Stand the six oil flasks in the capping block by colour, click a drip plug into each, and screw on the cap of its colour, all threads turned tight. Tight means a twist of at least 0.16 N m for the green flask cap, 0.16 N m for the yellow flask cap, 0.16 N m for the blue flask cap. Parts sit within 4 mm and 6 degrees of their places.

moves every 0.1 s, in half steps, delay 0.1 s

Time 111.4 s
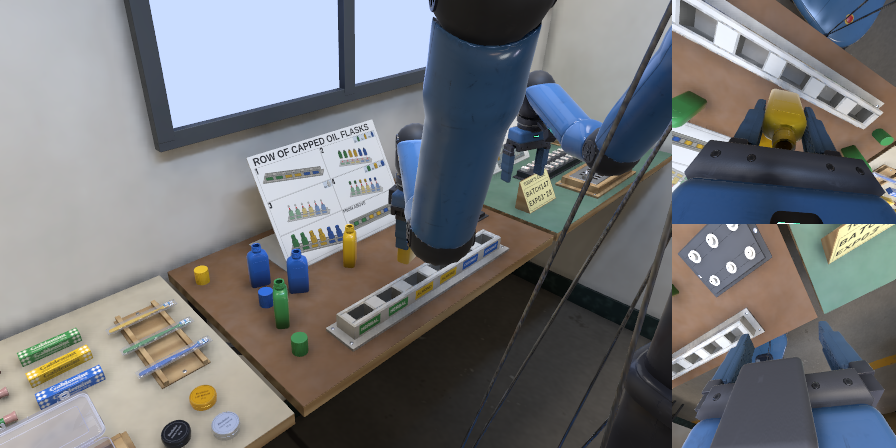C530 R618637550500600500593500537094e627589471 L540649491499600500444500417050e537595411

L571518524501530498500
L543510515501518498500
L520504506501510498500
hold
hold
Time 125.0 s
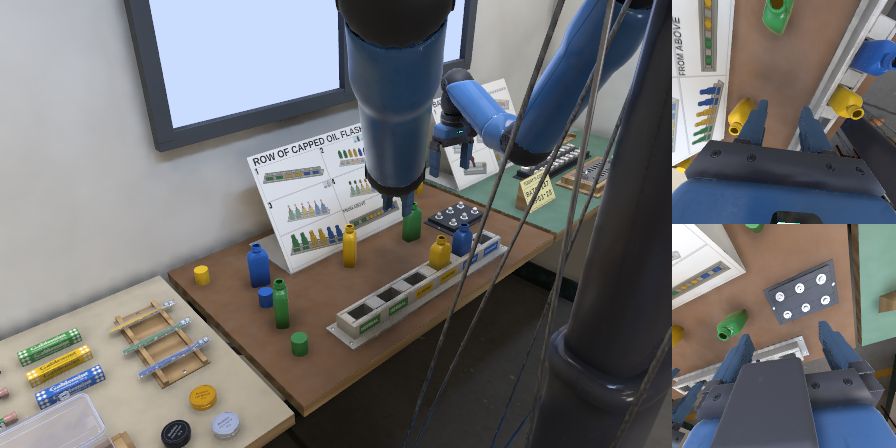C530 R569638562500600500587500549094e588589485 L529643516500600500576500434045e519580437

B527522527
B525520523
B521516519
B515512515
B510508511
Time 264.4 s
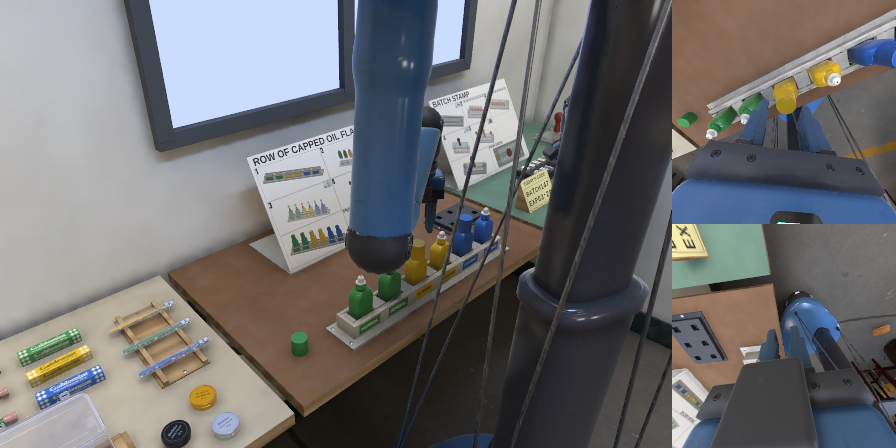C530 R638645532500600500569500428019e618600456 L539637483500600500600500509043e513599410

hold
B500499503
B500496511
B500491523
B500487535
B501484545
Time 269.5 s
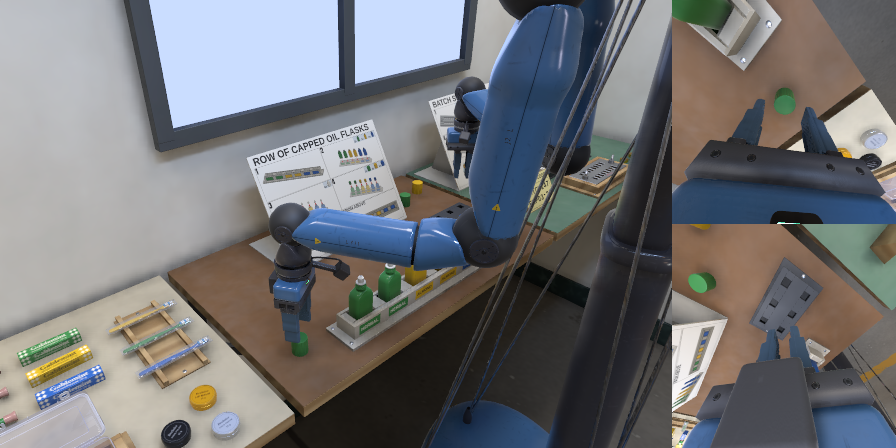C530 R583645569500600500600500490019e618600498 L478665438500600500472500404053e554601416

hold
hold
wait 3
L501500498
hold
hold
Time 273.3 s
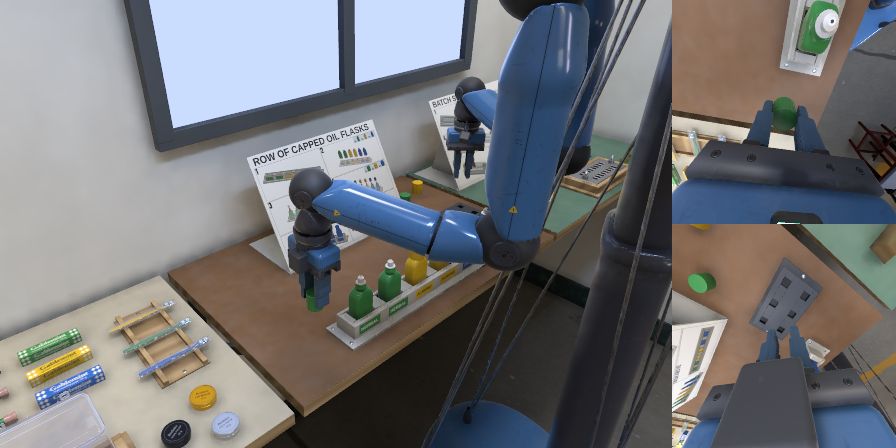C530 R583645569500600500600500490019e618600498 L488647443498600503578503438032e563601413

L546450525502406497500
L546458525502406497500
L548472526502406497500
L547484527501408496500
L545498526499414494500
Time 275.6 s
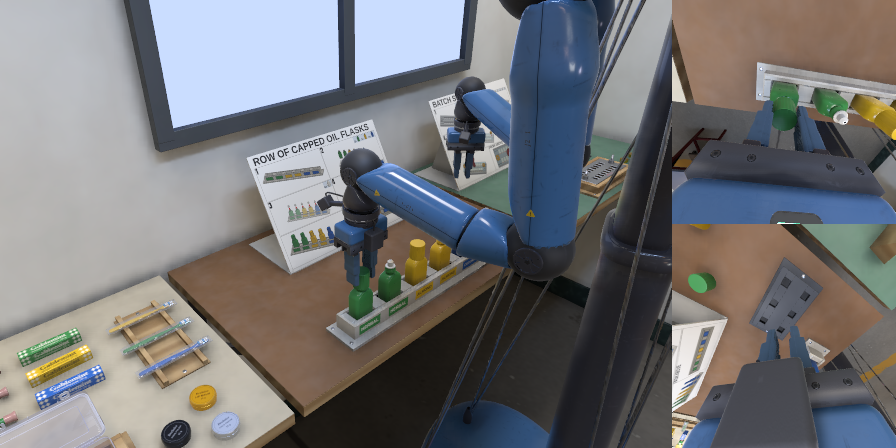C530 R583645569500600500600500490019e618600498 L509648454500600500578500563032e571600406

L500506500500550500500
L500506500500594500500
L500506500500614500500
L500506500500618500500
L500506500500620500500
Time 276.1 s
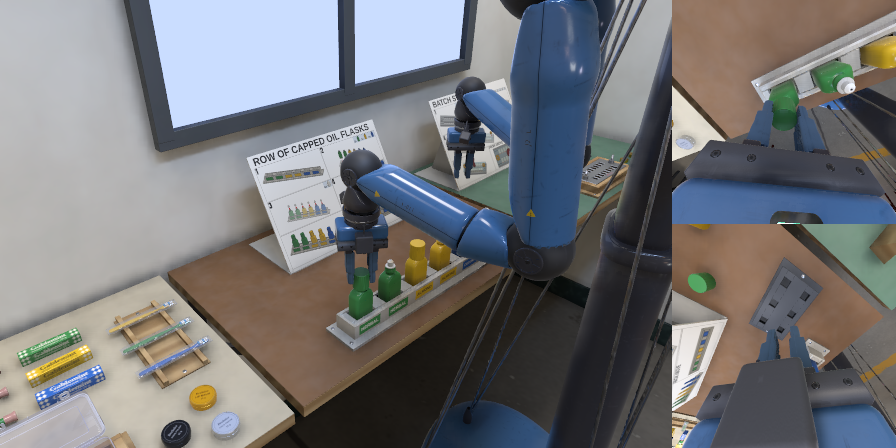C530 R584645569500600500600500490019e618600498 L509648454500600500600500498032e571600406

L500506500500618500500
L500506500500620500500
L498506499500620500500
L498506499500618500500
L500506500500618500500
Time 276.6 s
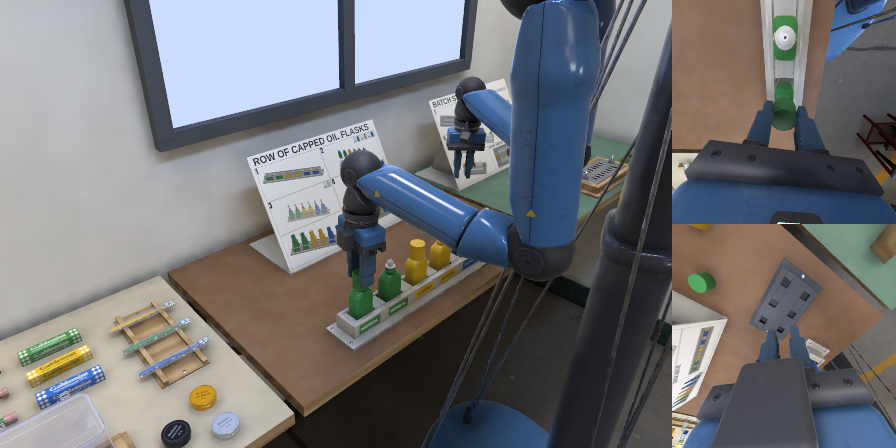C530 R584645569500600500600500490019e618600498 L509648454500600500542500409032e571600406

L500506500500618500500
L498506499500618500500
L500506500500620500500
L500506500500620500500
L500506500500618500500
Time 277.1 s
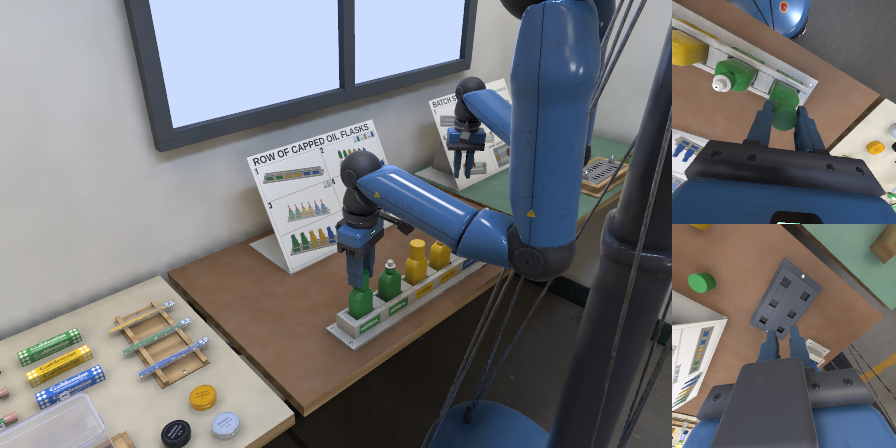C530 R584645569500600500600500490019e618600498 L509648454500600500436500423032e571600406

L500506500500618500500
L500506500500620500500
L500506500500620500500
L500506500500618500500
L500506500500618500500
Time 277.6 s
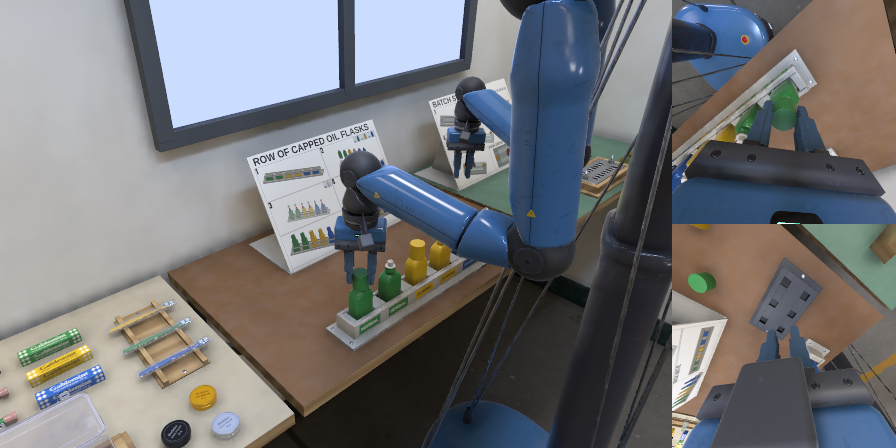C530 R584645569500600500600500490019e618600498 L509649454500600500403500524032e571600406

L500506500500620500500
L500506500500618500500
L500506500500618500500
L500506500500620500500
L501506498500620500500
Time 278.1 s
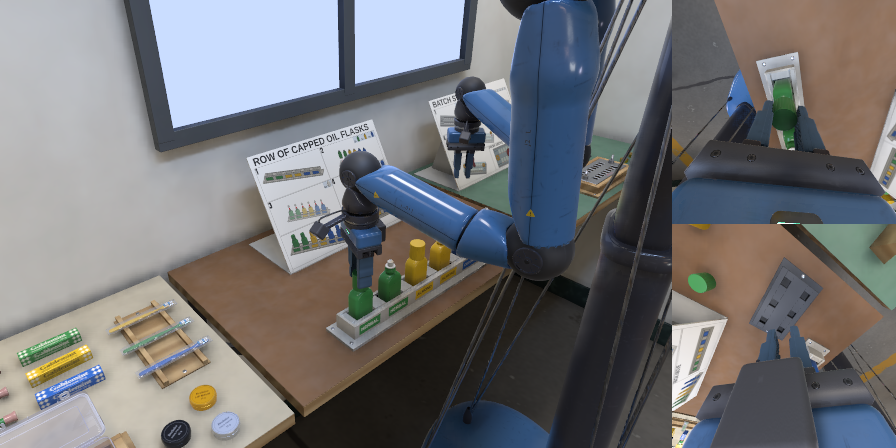C530 R584645569500600500600500490019e618600498 L508649454500600500479500598032e571600406

L501506498500610500500
L501506498500570500500
hold
hold
hold
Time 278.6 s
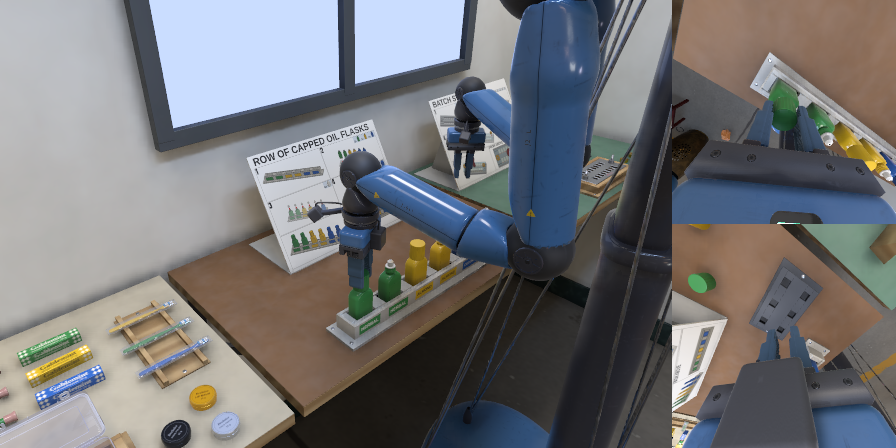C530 R584645569500600500600500490019e618600498 L508649454500600500542500591032e571600406

L501506498500502500510
L500506500500502500508
hold
hold
hold
hold
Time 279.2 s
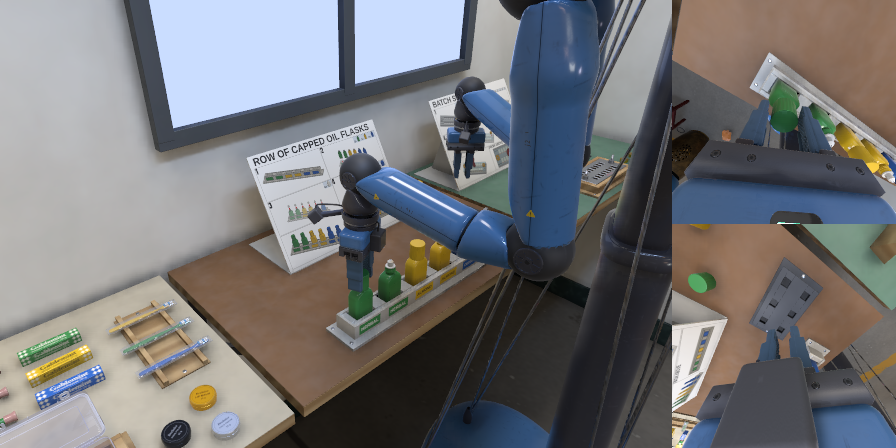C530 R583645569500600500600500490019e618600498 L508650454500600500542500591042e571600406

L503498499500472500500
L503496499500426500500
L500494500500394500500
L498496499500384500500
L498500499500384500500
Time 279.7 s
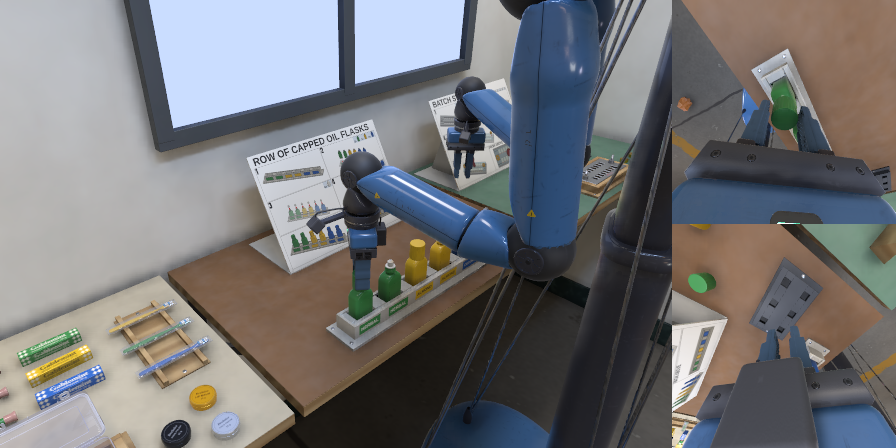C530 R583645569500600500600500490019e618600498 L509649454500600500484500599040e571600406

L500500500500382500500
L502500501500382500500
L502500501500384500500
L500500500500382500500
L500500500501382498500
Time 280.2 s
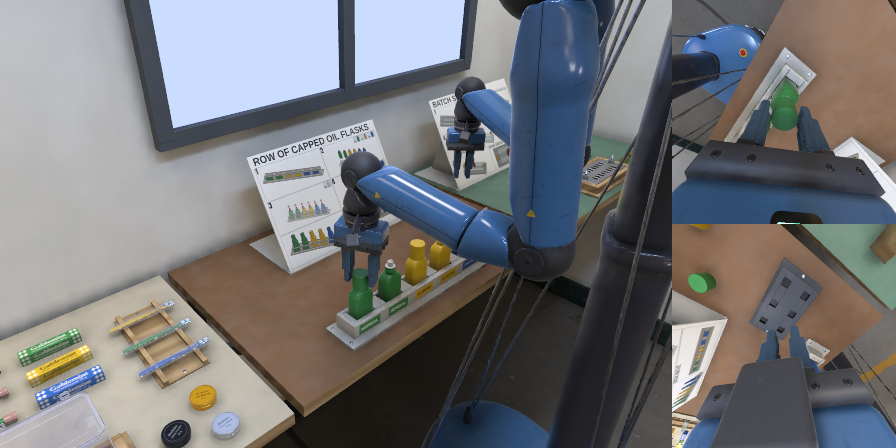C530 R583645569500600500600500490019e618600498 L509649454500600500402500517040e571600406

L500500500501384498500
L500500500500384500500
L500500500500382500500
L500500500500382500500
L500500500500382500500
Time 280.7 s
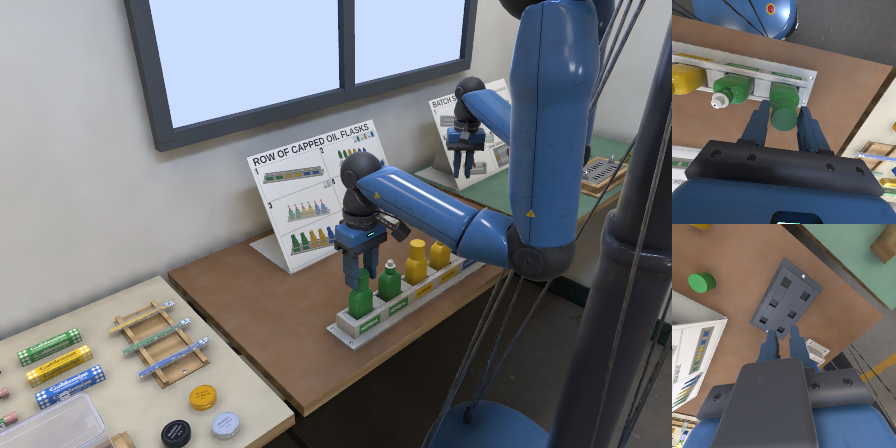C530 R583645569500600500600500490019e618600498 L509649454500600500441500419040e571600406

L500498500500382500500
L500498500501384498500
L500500500501384498500
L501500498500384500500
L500500500500382500500
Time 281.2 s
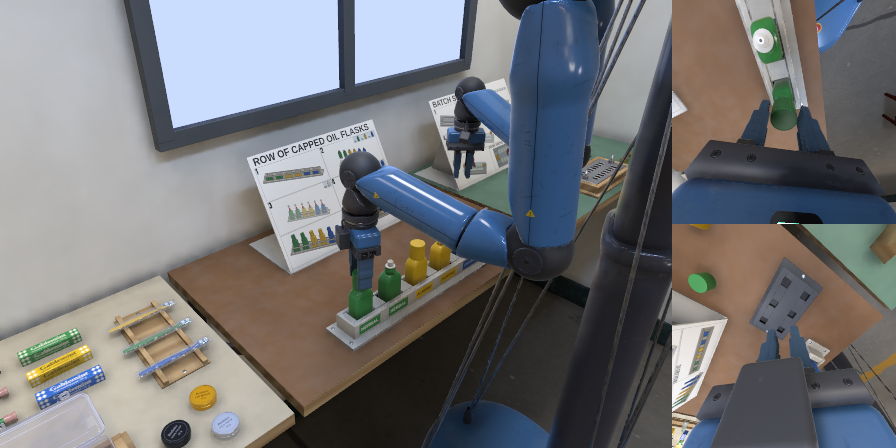C530 R583645569500600500600500490019e618600498 L509649454500600500547500412040e571600406

L500500500500382500500
L500500500500384500500
L500500500500384500500
L500500500500382500500
L500500500500382500500
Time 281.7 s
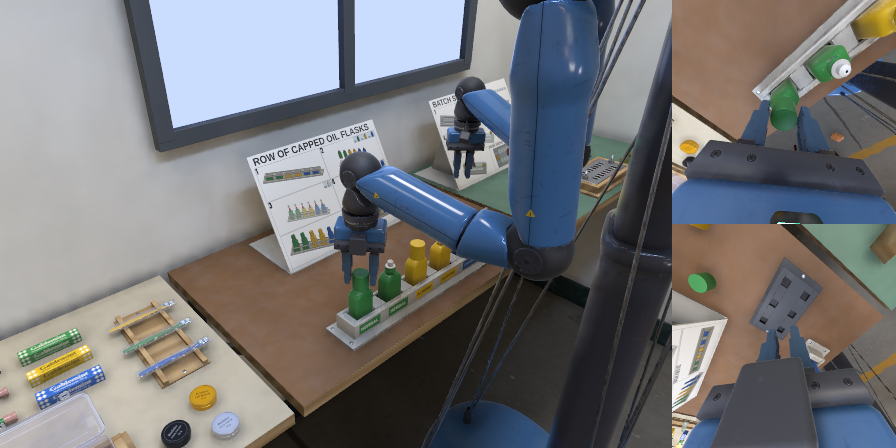C530 R583645569500600500600500490019e618600498 L509649454500600500600500493040e571600406

L500500500500382500500
L500500500500410500483
L500498500500458500500
hold
hold
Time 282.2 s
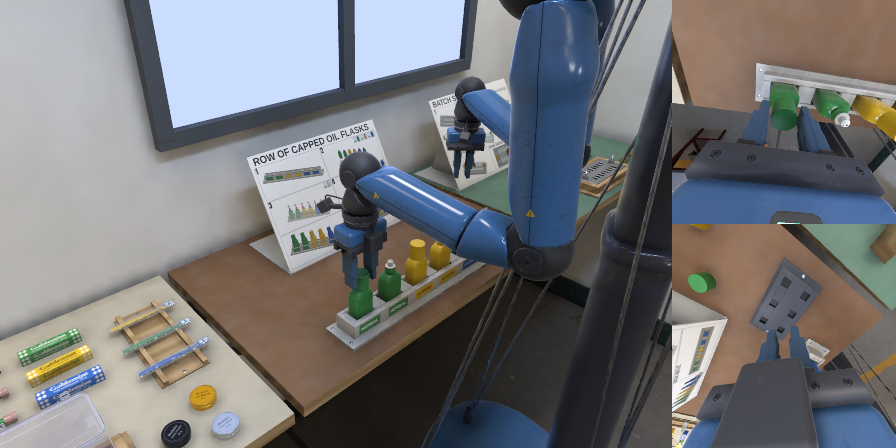C530 R583645569500600500600500490019e618600498 L508649454500600500578500563040e571600406

L501500498500500500500
hold
L500500500500526500500
L500500500500574500500
L500500500500606500500
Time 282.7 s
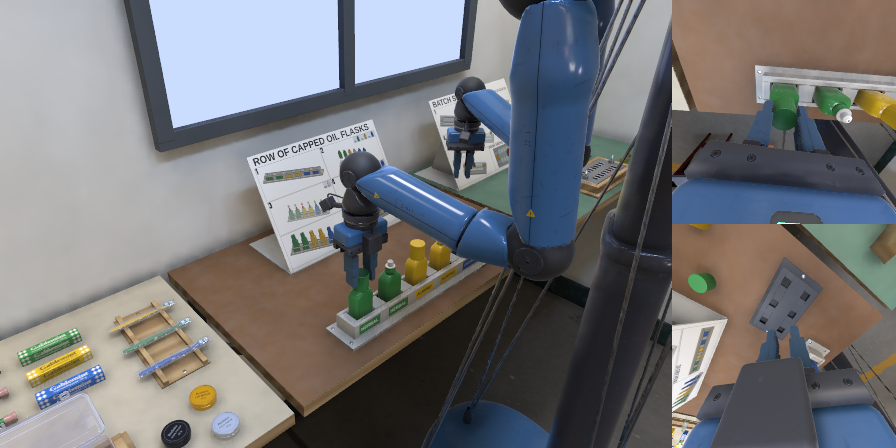C530 R583645569500600500600500490019e618600498 L508649454500600500587500550032e571600406

L500500500500616500500
L500500500500618500500
L500500500500618500500
L501500498500618500500
L501500498500616500500
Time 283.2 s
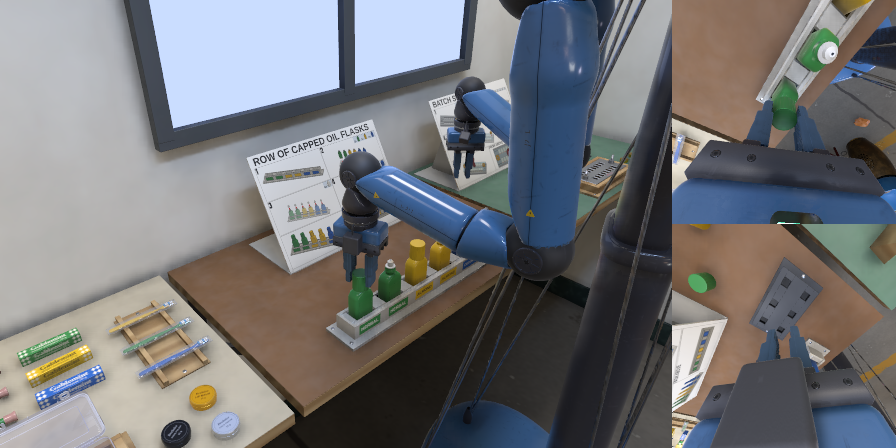C530 R583645569500600500600500490019e618600498 L508649454500600500577500436032e571600406

L500500500500616500500
L500502500500618500500
L500500500500618500500
L500500500500618500500
L500500500500618500500
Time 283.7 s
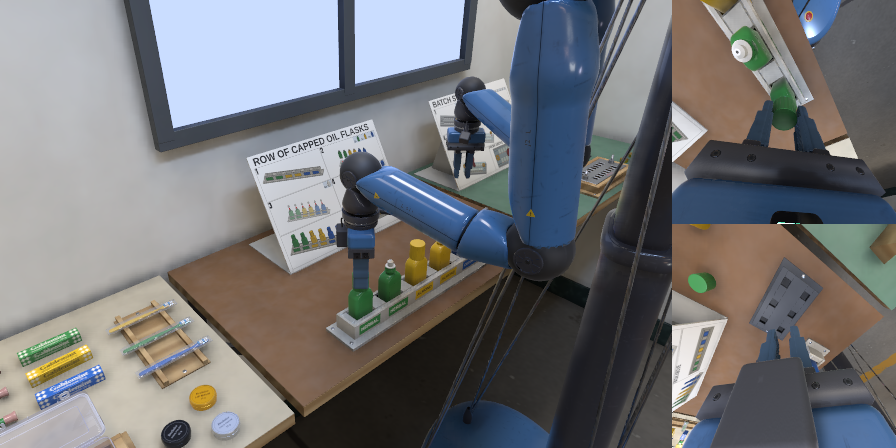C530 R583645569500600500600500490019e618600498 L508649454500600500487500401032e571600406

L500500500500618500500
L501500498500616500500
L501500498500618500500
L500500500500618500500
L500500500500616500500
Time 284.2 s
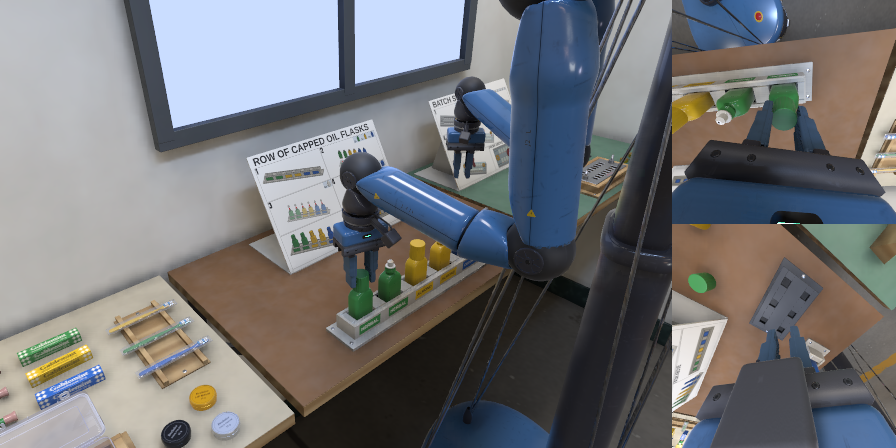C530 R583645569500600500600500490019e618600498 L508649454500600500405500469032e571600406

L500502500500618500500
L501502498500618500500
L501502498500616500500
L500502500500618500500
L500502500500618500500
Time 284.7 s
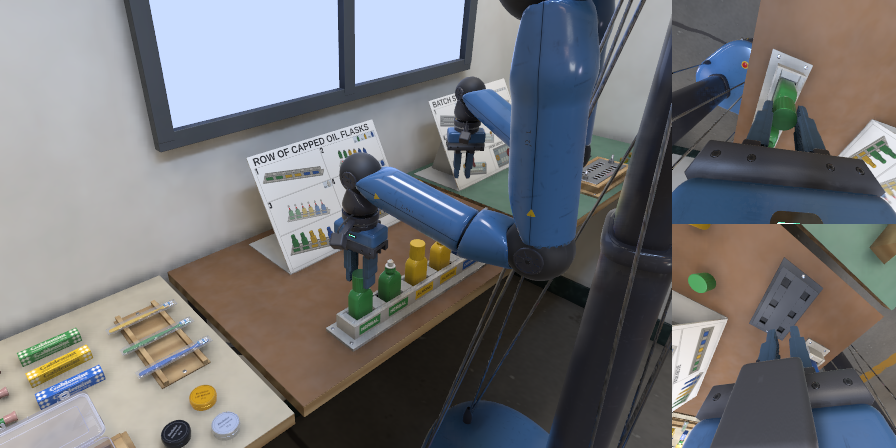C530 R583645569500600500600500490019e618600498 L508649454500600500431500572032e571600406

L501500498500616500500
L501500498500618500500
L500502500500618500500
L500500500500590500500
L501500498500542500500
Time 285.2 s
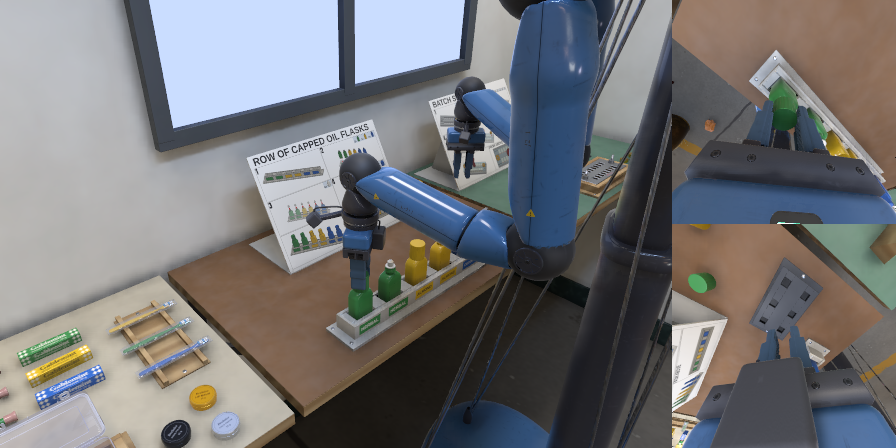C530 R583645569500600500600500490019e618600498 L508649454500600500532500595032e571600406

L500500500500510500500
hold
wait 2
L501500498500500500510
L501500498500500500508
hold
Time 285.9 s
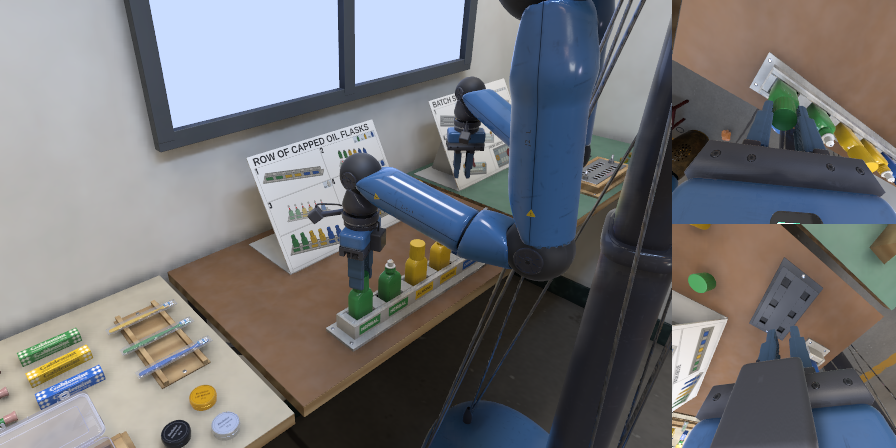C530 R583645569500600500600500490019e618600498 L509649454500600500542500591032e571600406

hold
L500500500
hold
L500500500500474500500
L500500500500426500500
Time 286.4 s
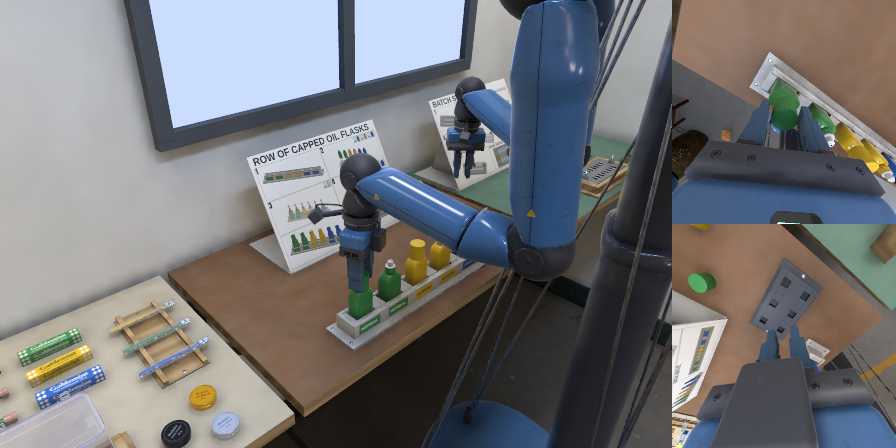C530 R583645569500600500600500490019e618600498 L509650454500600500539500592040e571600406

L500500500500394500500
L500500500500384500500
L500500500500382500500
L500500500500382500500
L500498500500410500482
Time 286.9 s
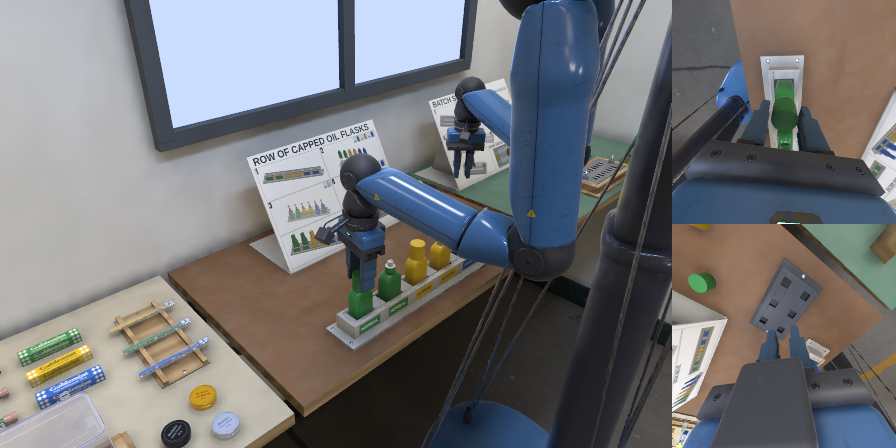C530 R583645569500600500600500490019e618600498 L509650454500600500443500582040e571600406

L500498500500458500500
hold
hold
hold
hold
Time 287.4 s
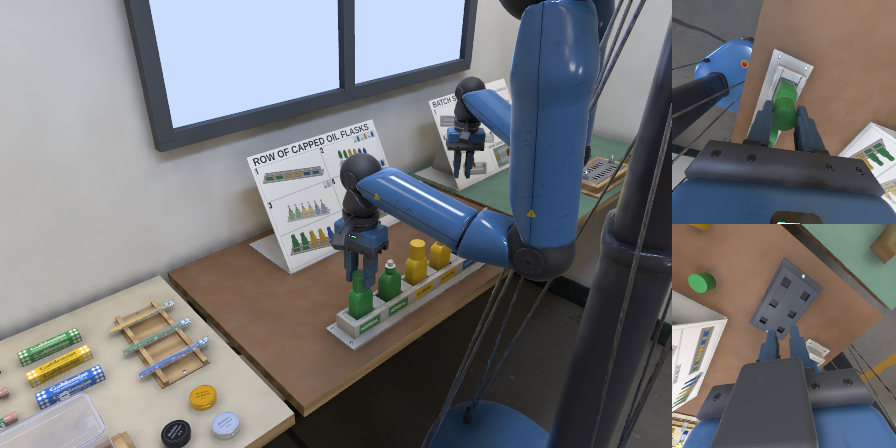C530 R583645569500600500600500490019e618600498 L509650454500600500421500562032e571600406

L500500500500526500500
L500500500500574500500
L500500500500606500500
L500500500500616500500
L502500501500616500500
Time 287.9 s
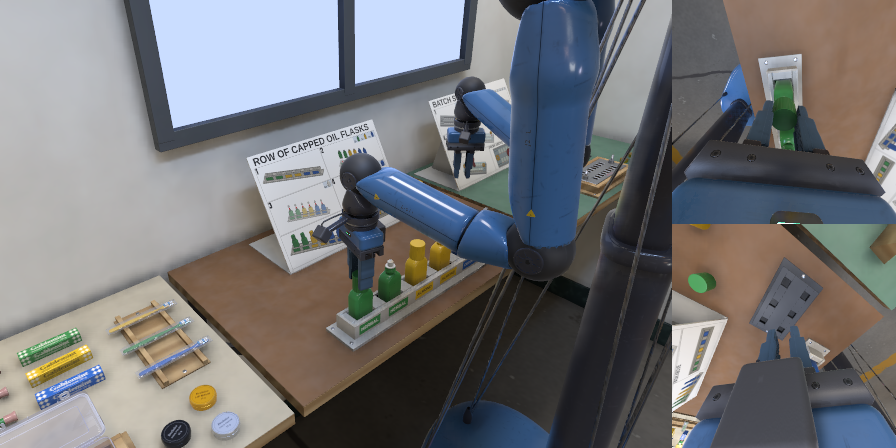C530 R583645569500600500600500490019e618600498 L508650454500600500480500598031e571600406

L502500501500618500500
L501500498500592500500
L501500498500546500500
hold
L497500501500504500500
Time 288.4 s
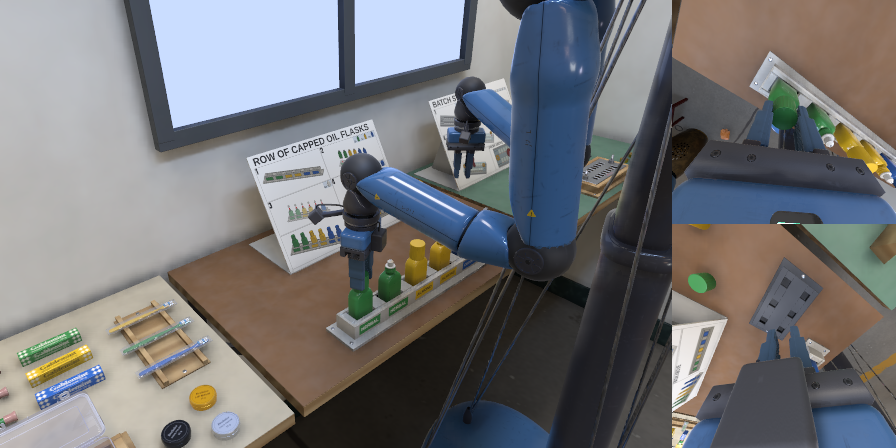C530 R584645569500600500600500490019e618600498 L509650454500600500541500591032e571600406

hold
hold
L499500502500502500511
hold
hold
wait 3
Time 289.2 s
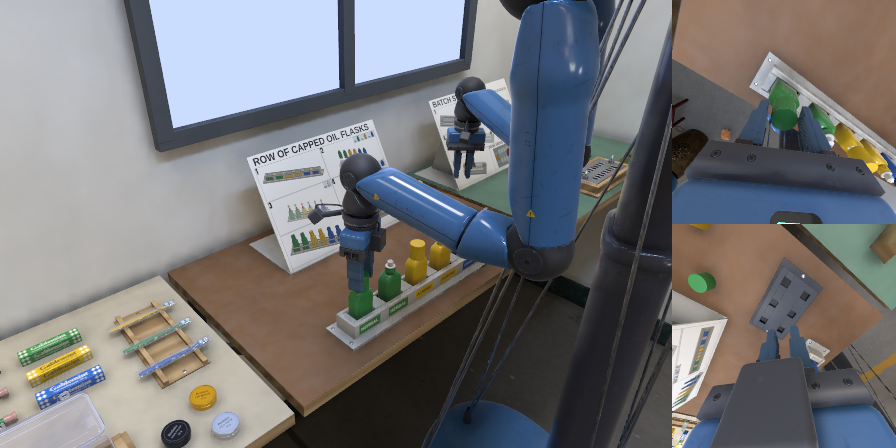C530 R583645569500600500600500490019e618600498 L509650455500600500541500591043e571600406

R494502505500488500504 L501490498
R483506517500468500500 L501472498
R469510534499442502511 L496454485502486501500
R454516549499418504500 L484442460504458501500
R446520557499404504508 L474450429503440499500
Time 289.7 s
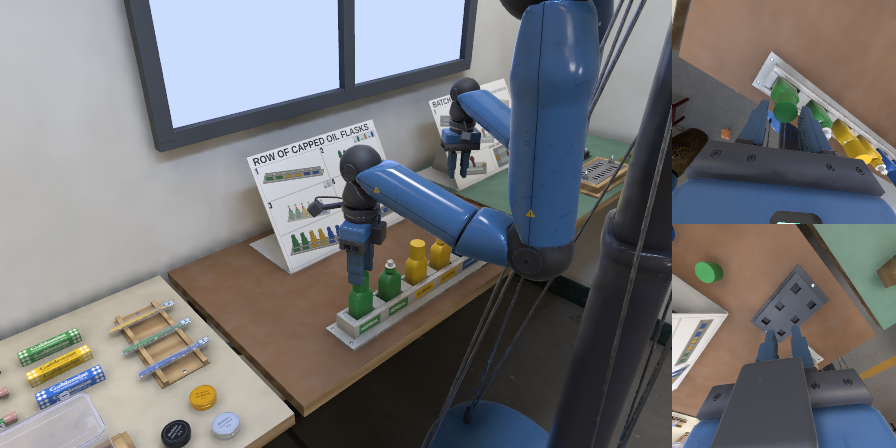C530 R578647574499600499597501523030e614601506 L508642452500600501534499594043e572600406

R445520559501400503500 L466476401501434498500
R443520558502398504508 L462500386500434500500
R442520555502398504500 L464518380498438499500
R441520557504398505506 L466528384497444498500
R440520558504400505500 L468530395494448498500
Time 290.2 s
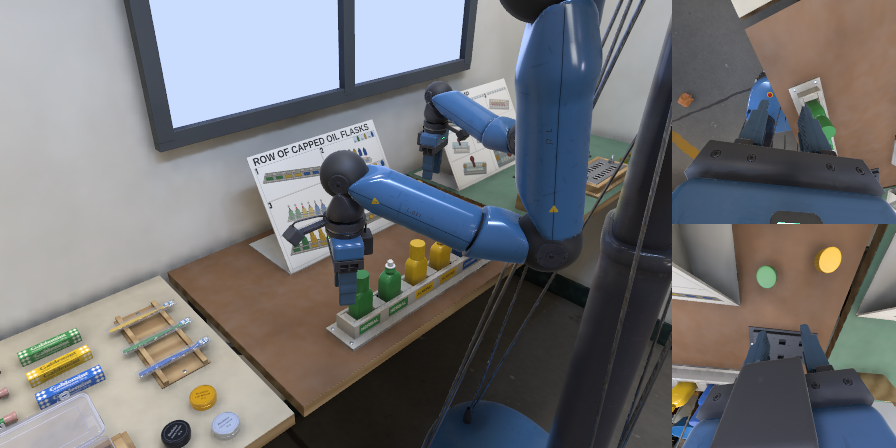C530 R564652589498600498545503589046e606600521 L500639427500600503480497598043e576600412

R436524558503400502500 L472526417494458498500
R430528559504398501500 L481518443496472499500
R424532557504404501500 L490510469497486501500
R421534550506416499500 L496504488
R432530538504436498500
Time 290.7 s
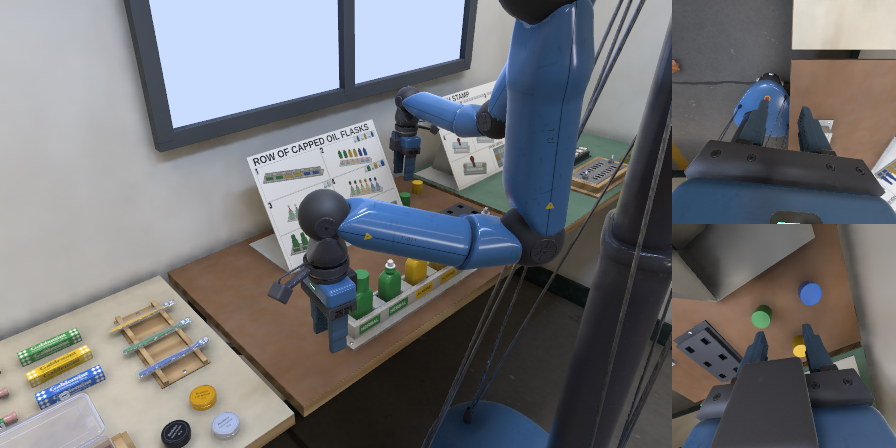C530 R545660605498600498453501589052e591593540 L493645408501600501449499586043e571600415

R454520524504460498500
R478510511503480499500
R492504502
hold
hold
